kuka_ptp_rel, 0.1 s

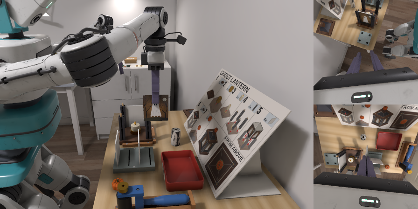R joints 105 29 -86 84 -78 103 68, 498 -143 203, 0 0 -100, -20 -98 0, 2. L joints 81 74 -55 118 -69 93 -24, 390 253 204, 13 -39 -91, -95 -31 0, 36. Torso joints 291. Camera 353 -786 469, 21 89 -40, 97 -23 0

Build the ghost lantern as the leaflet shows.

R: PTP_REL {A1 0.78, A2 -0.88, A3 -0.47, A4 -0.87, A5 0.62, A6 -0.02, A7 -3.95}
R: GRIP(0.3)
L: PTP_REL {A1 -0.05, A2 0.06, A3 -0.02, A4 0.04, A5 -0.02, A6 -0.07, A7 -0.04}
